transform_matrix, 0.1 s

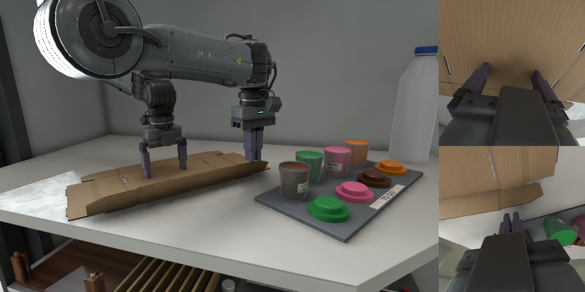R 372 -73 76, 0 0 -100, 99 14 0, 7. L 190 96 15, 0 0 -100, -99 -17 0, 94. Base. Camera 70 -589 265, 37 89 -27, 92 -39 -3
right matrix: -0.136 0.991 -0.001 0.372 0.991 0.136 0.000 -0.073 0.000 -0.001 -1.000 0.076; gripper: 0.007
left matrix: 0.170 -0.985 0.001 0.190 -0.985 -0.170 -0.003 0.096 0.003 -0.001 -1.000 0.015; gripper: 0.094
base: 0.000 0.000 0.000

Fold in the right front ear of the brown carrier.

right matrix: -0.135 0.991 0.002 0.399 0.991 0.135 -0.002 -0.073 -0.002 0.002 -1.000 0.073; gripper: 0.000
left matrix: 0.170 -0.985 0.002 0.187 -0.985 -0.170 0.000 0.097 0.000 -0.002 -1.000 0.005
